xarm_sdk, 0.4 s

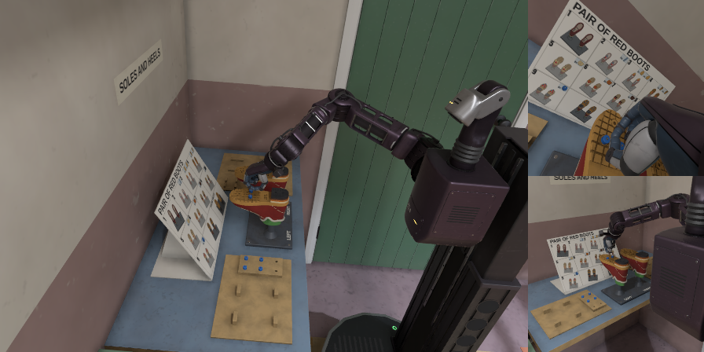R 577 -138 977, 0 0 -100, 96 -27 0, 0, tips 14 34 90, 16 42 92, 6 36 59, -9 34 52, -18 34 47. Base. Camera 534 808 1676, 1 -83 -56, -100 -6 6
arm.set_servo_cartesian([577.0, -138.2, 977.1, -180.0, 0.2, 74.5])
arm.set_gripper_position(0)
arm.move_thumb(14.2, 33.9, 89.8)
arm.move_index(16.0, 42.0, 91.6)
arm.move_middle(5.6, 36.3, 59.0)
arm.move_ring(-8.6, 34.5, 52.2)
arm.move_little(-18.4, 33.8, 46.9)
base.move(0.0, 0.0, 0.0)

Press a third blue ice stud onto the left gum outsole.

arm.set_servo_cartesian([553.1, -68.4, 926.3, -179.9, 0.2, 72.6])
arm.set_gripper_position(66)
arm.move_thumb(14.3, 23.8, 91.6)
arm.move_index(14.1, 55.0, 91.4)
arm.move_middle(5.5, 37.4, 61.5)
arm.move_ring(-8.6, 33.5, 55.2)
arm.move_little(-18.4, 33.8, 47.9)
base.move(0.0, -0.2, 0.0)
